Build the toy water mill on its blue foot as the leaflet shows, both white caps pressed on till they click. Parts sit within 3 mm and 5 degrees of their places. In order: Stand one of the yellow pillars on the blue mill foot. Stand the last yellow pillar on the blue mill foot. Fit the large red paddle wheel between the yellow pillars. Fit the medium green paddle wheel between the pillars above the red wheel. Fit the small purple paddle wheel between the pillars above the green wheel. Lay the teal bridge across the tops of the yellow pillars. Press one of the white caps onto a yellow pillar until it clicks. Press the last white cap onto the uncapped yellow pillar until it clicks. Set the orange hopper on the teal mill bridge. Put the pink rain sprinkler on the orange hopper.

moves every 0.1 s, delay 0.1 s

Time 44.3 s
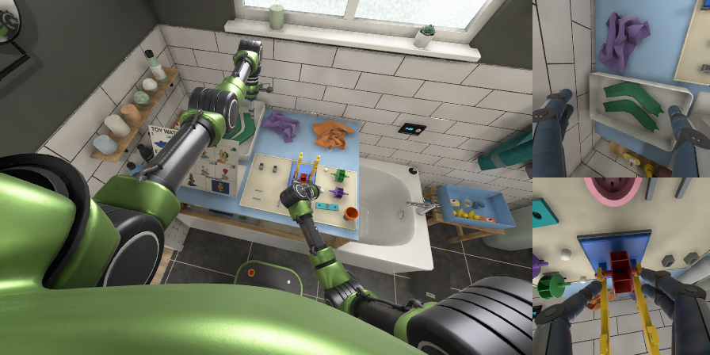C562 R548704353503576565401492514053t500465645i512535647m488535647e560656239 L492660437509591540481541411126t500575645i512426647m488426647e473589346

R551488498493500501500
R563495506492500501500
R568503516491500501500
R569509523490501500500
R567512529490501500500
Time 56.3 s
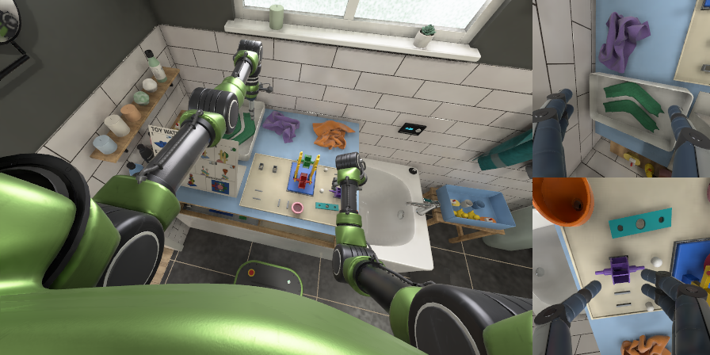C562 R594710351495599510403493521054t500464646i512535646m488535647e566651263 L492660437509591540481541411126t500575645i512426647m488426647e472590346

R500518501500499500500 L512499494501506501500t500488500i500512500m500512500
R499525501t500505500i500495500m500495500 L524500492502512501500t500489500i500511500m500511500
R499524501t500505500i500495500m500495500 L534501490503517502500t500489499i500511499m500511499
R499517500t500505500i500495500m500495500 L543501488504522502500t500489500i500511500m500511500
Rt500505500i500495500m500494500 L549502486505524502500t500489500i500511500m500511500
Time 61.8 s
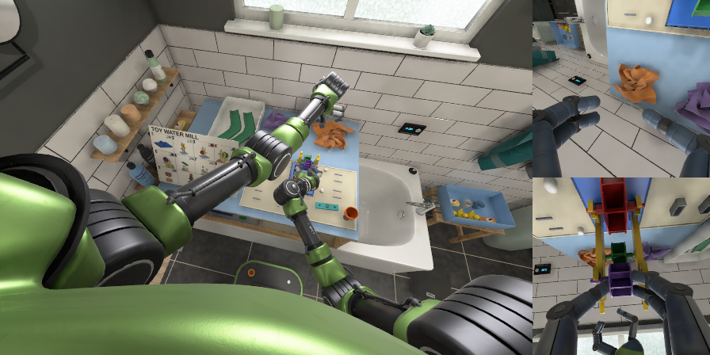C562 R549684364517553583402500520023t500479644i512520646m488520646e558656242 L573661411553581526415547524052t500535632i512466633m488466633e505605324

R499507499
R499505499
hold
hold
hold
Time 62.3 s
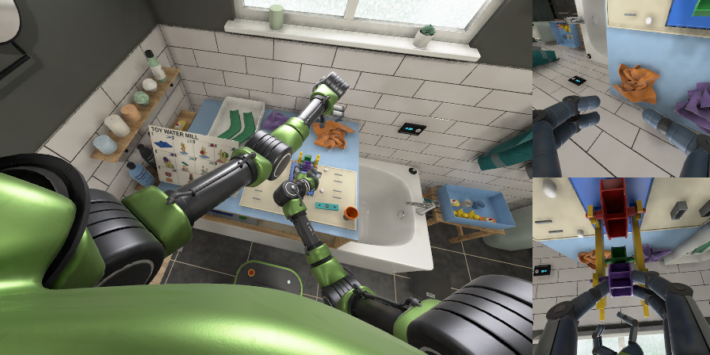C562 R549686364517552584402500520023t500479644i512520646m488520646e558656242 L573661411553581526415547524052t500535632i512466633m488466633e505605324

hold
Rt500526488i500477491m500477491
Rt500511496i500490497m500490497
R499499498t500499500i500501500m500501500
Rt500498500i500502500m500502500
Rt500497500i500503500m500503500
R500499499t500497500i500503500m500503500
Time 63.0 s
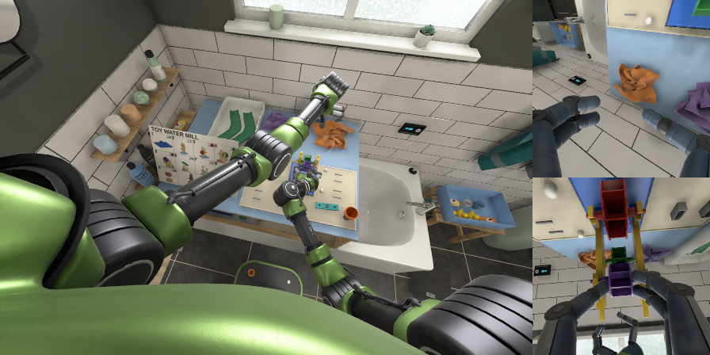C562 R549686363517553583402500520028t500477644i512522646m488522647e558656242 L573661411553581526415547524052t500535632i512466633m488466633e505605324

Rt500493501i500506500m500507500
Rt500495501m500506500
hold
Ri500502500
Rt500499500
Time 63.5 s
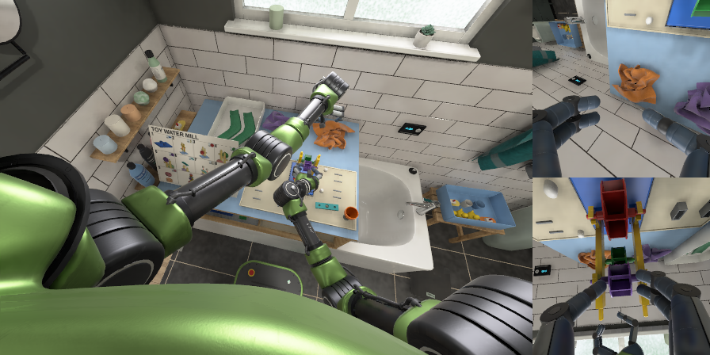C562 R549686363517553583402500520040t500471645i512528646m488529647e558656242 L573661411553581526415547524052t500535632i512466633m488466633e505605324

hold
hold
hold
R498496494
R497492488
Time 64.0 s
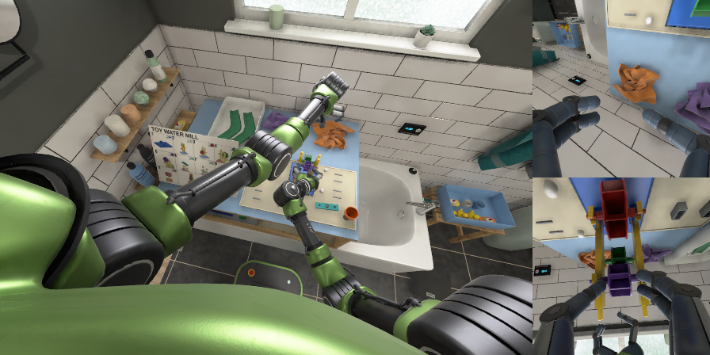C562 R549686363517553583402500520041t500470645i512529646m488529647e558656242 L573661411553581526415547524052t500535632i512466633m488466633e505605324

R495488480
R496486476501502501500
R503491475506510504500
R512498477512519508500
R521506479518528512500
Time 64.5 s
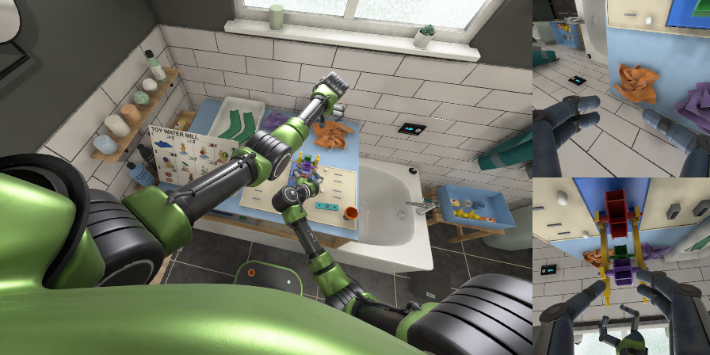C562 R549682356520551584403497524042t500470645i512529646m488529647e560656237 L573661411553581526415547524052t500535632i512466633m488466633e505605324

R527511482522533514500
R530513484523536515500
R531514485524537516500
R531514486524538516500
R531514486524538516500
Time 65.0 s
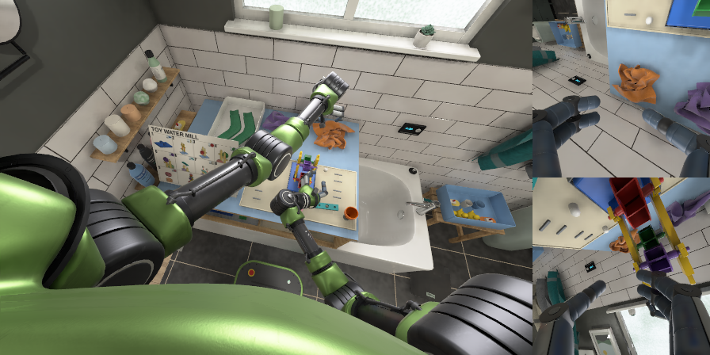C562 R560687350549533581426467558042t500470645i512529646m488529647e560656238 L573661411553581526415547524052t500535632i512466633m488466633e505605324

R531514487523539516500
R531513488523538516500
R532513489523539515500
R532512491523538515500
R531512492523538515500
